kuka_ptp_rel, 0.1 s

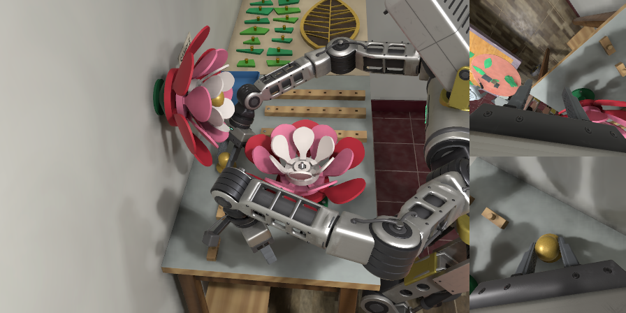R joints 88 8 -101 49 104 -49 -15, 644 13 43, 32 41 -85, 79 -61 0, 41. L joints 131 62 -124 79 -62 106 52, 415 407 212, -19 -14 -97, 61 -79 0, 60. Torso joints 308. Base. Camera 209 1012 1086, 27 -67 -69, -95 -28 -10

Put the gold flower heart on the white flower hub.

R: PTP_REL {A1 1.26, A2 2.64, A3 0.57, A4 2.59, A5 0.06, A6 -1.31, A7 0.09}
R: GRIP(35.4)
